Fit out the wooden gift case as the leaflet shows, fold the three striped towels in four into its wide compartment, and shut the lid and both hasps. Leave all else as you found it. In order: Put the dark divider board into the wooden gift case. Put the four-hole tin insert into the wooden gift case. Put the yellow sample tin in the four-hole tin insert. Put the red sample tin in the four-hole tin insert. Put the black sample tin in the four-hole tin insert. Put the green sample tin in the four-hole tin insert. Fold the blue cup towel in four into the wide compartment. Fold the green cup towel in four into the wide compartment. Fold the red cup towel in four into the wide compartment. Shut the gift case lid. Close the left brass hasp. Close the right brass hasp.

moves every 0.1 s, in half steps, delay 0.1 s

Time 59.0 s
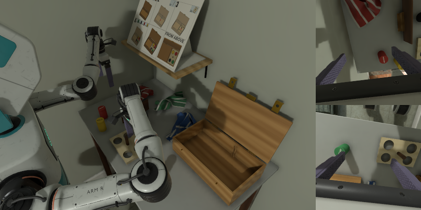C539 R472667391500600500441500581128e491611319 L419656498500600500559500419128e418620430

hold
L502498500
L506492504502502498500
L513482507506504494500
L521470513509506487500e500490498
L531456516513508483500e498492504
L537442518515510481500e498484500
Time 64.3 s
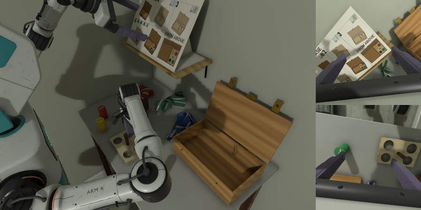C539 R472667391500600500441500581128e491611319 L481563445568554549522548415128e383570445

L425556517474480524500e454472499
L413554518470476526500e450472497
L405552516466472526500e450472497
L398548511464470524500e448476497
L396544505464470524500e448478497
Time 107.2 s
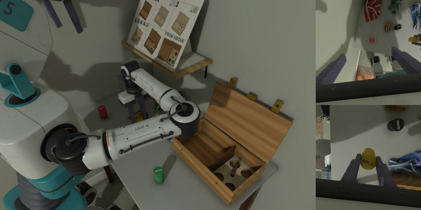C539 R472664422499600500581500559041e514604362 L403574472510599514583500444128e333545447

R594498460
R592498460
R592498460
R593498458
R594498460
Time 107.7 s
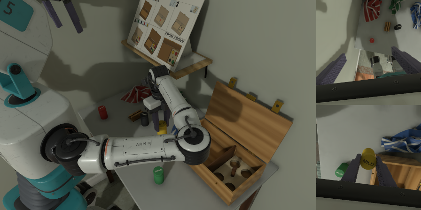C539 R498664411499600500581501559041e518607341 L403574473510598514583500444128e333545447

R592500462
R592500464500498498500
R594500464e494494462
R596500466e496496474
R596500470e497502484
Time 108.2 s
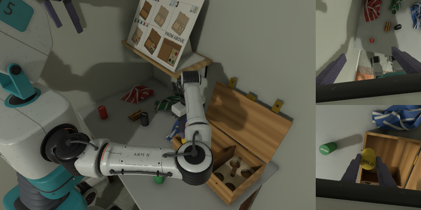C539 R524664401500600500581500559041e517608327 L403574472510598514583500444128e333545447

R596504470
R596502470
R596502468
R596502470
R594502472
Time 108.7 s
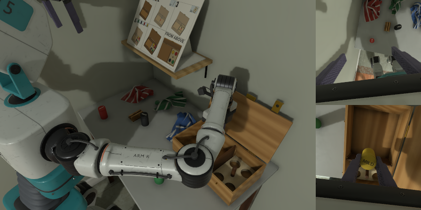C539 R551665392499600500581501559041e516608326 L403574472510598514583500444128e333545447

R586504474
R577508477
R559514484
R540516491
R520514497
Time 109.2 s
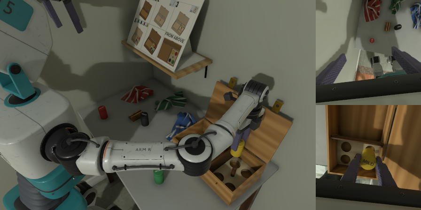C539 R571667386499600500581501559041e517608334 L403574472510598514583500444128e333545447

R506512500
hold
hold
hold
R500508500
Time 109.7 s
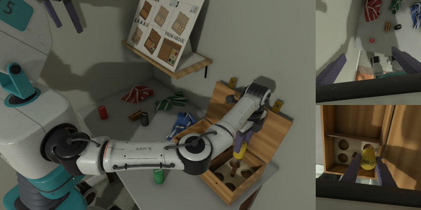C539 R573669385500600500581500559041e518609335 L403574473510598514583500444128e333545447

R500518500
R500532500
R498542500502502500500
R498544502
R500542500
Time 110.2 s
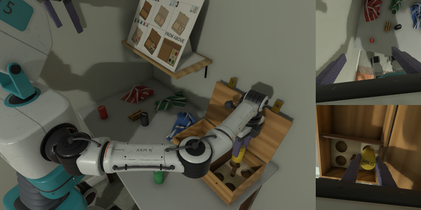C539 R573677385500600500581500559041e518611334 L403574473510599514583500444128e333545447

R500536500
R500528500
R500520500
R500516500
R500516500
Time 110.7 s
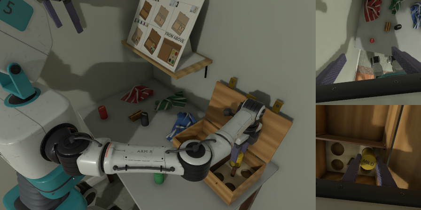C539 R573685385500600501581500559041e517614334 L403574473510598514583500444128e333545447

R500514500
R500512500
R500512500
R500508500
R500504500
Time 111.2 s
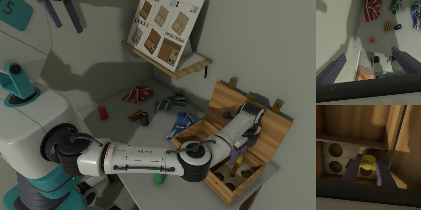C539 R573689385500600500581500559041e517616335 L403574473510598514583500444128e333545447

hold
hold
R500504500500500500510
R500504500500500500508
hold
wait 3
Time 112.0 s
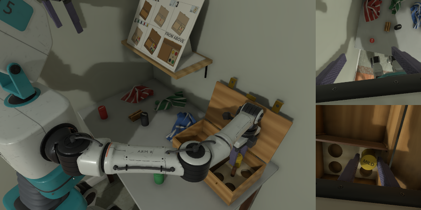C539 R573690385500600500581500559049e517616335 L403574473510598514583500444128e333545447

hold
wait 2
R500492500
R500482500
R500468500
R498456500e502478498
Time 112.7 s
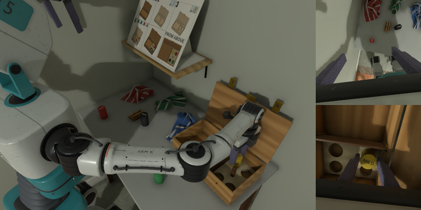C539 R573688385500600501581499559049e517615334 L403574473510598514583500444128e333545447

R490450503
R478450505
R463458510
R445466516498500502521
R429476521
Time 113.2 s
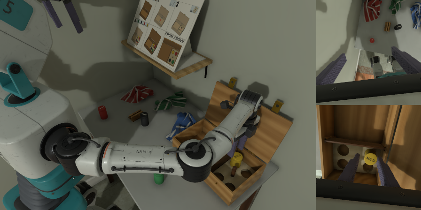C539 R568675387501600501581499559049e517611331 L403574473510599514583500444128e333544447

R420486527
R414492532
R410496536
R406498538
R406500540
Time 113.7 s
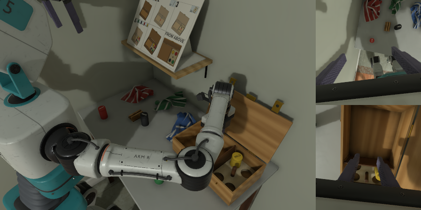C539 R546671394501600500581500558049e516610325 L403574472509599514583500444128e333544447

R406502540
R406502540e503494520 Le500502500
R406500540e504492526
R408498540e504494536
R408500540
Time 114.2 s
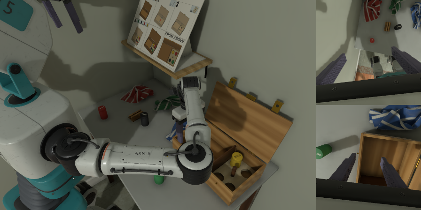C539 R520671405501600500581500558070e517609330 L403574472509599514583500444128e333545447

R408502540
R409502542
R413502546
R415504552
R415506554
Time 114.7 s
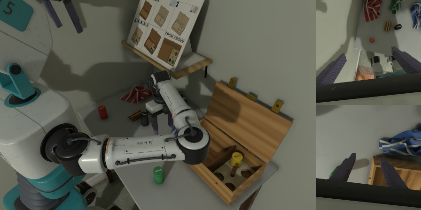C539 R495672416500600500581500558070e518609345 L403574472509599514583500444128e334545447

R417508556e485498581
R420510557e479498584
R420508559e473498584
R418510558
R420508557
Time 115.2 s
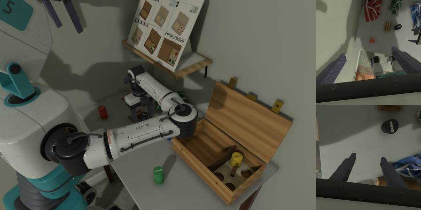C539 R472674432500600500581500558070e512609369 L403574473510598514583500444128e333545447

R420508557
R420508557
R420508557
R420508559
R418508560
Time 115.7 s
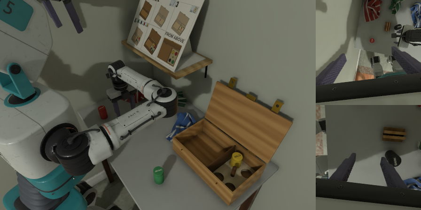C539 R449676447500600499581501558070e498610391 L403574473509598514583500444128e333545447

R418508558
R420508557
R420510559
R422510559
R429508553
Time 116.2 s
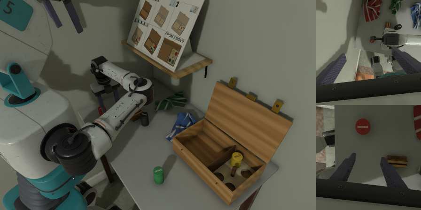C539 R426679463500600499581501558070e477611408 L403574472509598514583500444128e333545447

R441506544
R458504531
R473502520
R489500511
R496500504
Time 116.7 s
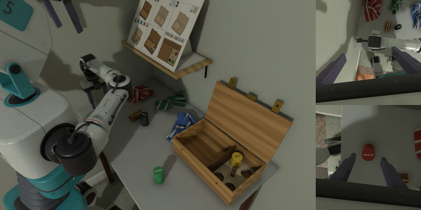C539 R411680473500600499581501558070e459612415 L403574473509598514583500444128e333545447

hold
hold
R502506500
R502514500
R500524500
R498532500
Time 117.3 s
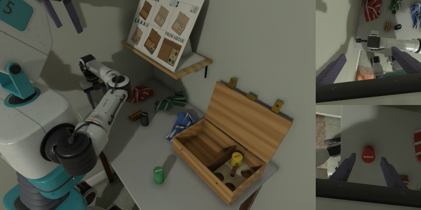C539 R411682474500600500581500558070e458613415 L403574472510598514583500444128e333545447

R498536500
R500534500
R500526500
R500516500
R500508500
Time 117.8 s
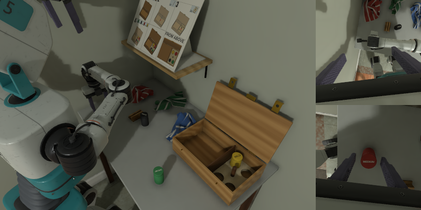C539 R411690474499600500581501558070e458617415 L403574473510598514583500444128e333545447

hold
hold
hold
R500500500500500498494
hold
hold
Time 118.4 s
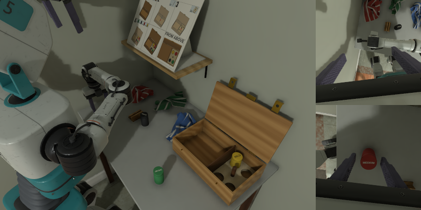C539 R411691474500600500581500558070e457618415 L403574473510598514583500444128e333545447

hold
hold
R500500500500498500494
hold
R500500500500500500494
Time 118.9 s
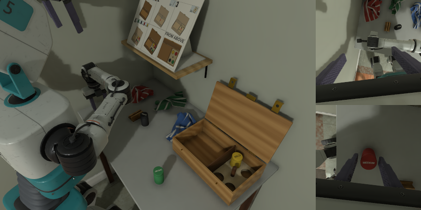C539 R411691474500600500581500559058e457618415 L403574473510598514583500444128e333545447

hold
R500500500500500500494
hold
R500500500500500500494
hold
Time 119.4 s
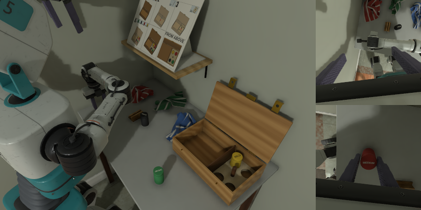C539 R411691474500600500581500559046e457618415 L403574473510598514583500444128e333545447

R500500500500500500494
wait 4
R500492500
R502482500
R508470495
R513460489
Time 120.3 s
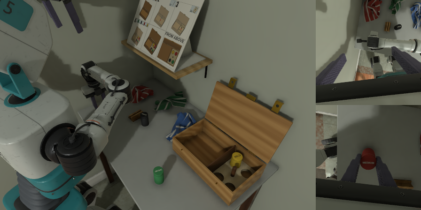C539 R411689474500600500581500559040e457617415 L403574473510598514583500444128e333545447

R526454476
R542454463
R555456452
R565458446
R570462441
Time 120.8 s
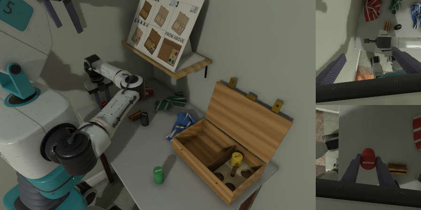C539 R422676465500600501581499559040e471610411 L403574473510598514583500444128e333545447

R570464441
R572470441
R576474441
R580482443
R585490444
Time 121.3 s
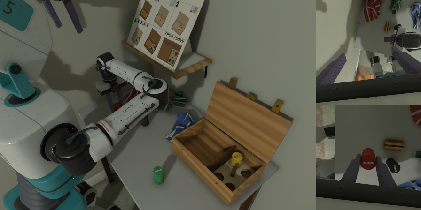C539 R442668449500600501581499559040e493606397 L403574473510599514583500444128e333545447

R587494446
R587494446
R585496446
R585496446
R587496446
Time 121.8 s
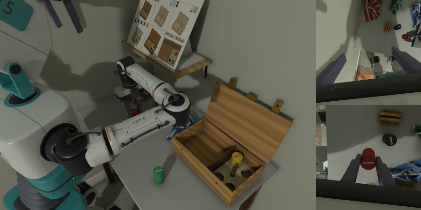C539 R466666434500600501581499559040e509606376 L403574473510599514583500444128e333545447

R587496446
R585496446
R585494446
R587494446500500500500
R587496446
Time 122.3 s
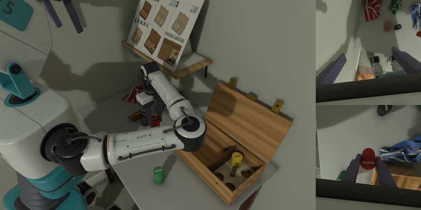C539 R490665420500600500581500559040e517608352 L403574473510599514583500444128e333545447

R587496448e501496430
R587496448
R587498450
R589500452
R591500454
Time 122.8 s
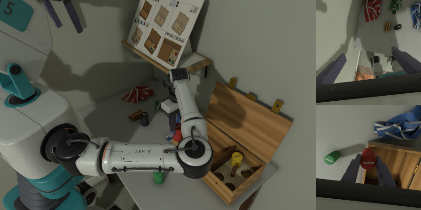C539 R515664405500600501581500559040e517608332 L403574472510599514583500444128e333545447

R589500456
R589502456
R591502456
R591500456
R591500456
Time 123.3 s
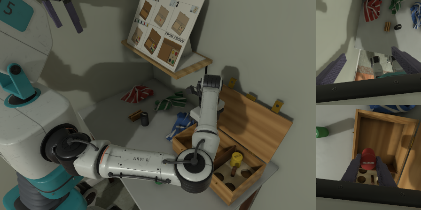C539 R540664393499600500581500559040e516610324 L403574472510598514583500444128e333545447

R591502456
R591502456e501490508
R591502458
R592500460
R584504460
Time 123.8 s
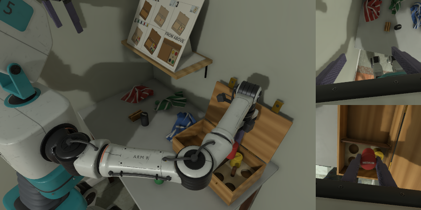C539 R566665381499600500581501559040e516608325 L403574472510598514583500444128e333545447

R572508467
R555512476
R537516486
R520514493
R508512497
